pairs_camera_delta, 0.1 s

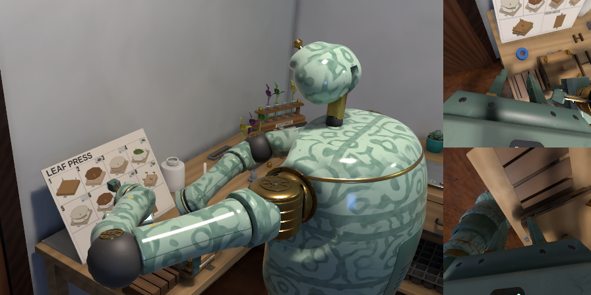R -88 328 1379, -4 91 42, -65 -34 68, 41. L -250 221 1260, -29 49 82, 90 -15 40, 42. Base. Camera 1759, 4 -91 -42

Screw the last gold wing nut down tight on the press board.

R: position x=-7 y=-6 z=+14 rotation rx=+0.1 ry=-0.1 rz=+0.2 grip=+1 | L: position x=-1 y=+0 z=+0 | base forward=+0 left=+0 turn_left=+0.0
